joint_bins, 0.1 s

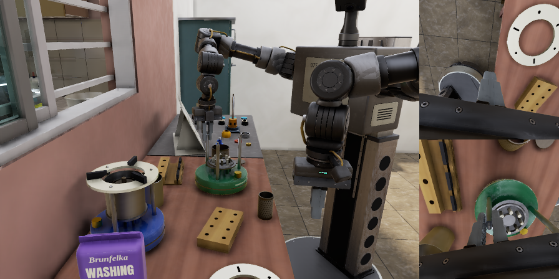R joints 109 32 -115 113 -71 9 90, 487 -234 178, 0 0 -100, -98 19 0, 12. L joints 112 48 -120 106 -73 11 20, 499 371 182, -1 0 -100, 81 -59 0, 0. Torso joints 661. Base. Camera 956 796 542, -40 -86 -31, -91 42 0

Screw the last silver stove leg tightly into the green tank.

126 129 132 127 125 127 173 22 128 128 128 128 128 128 128 0 128 128 128 128
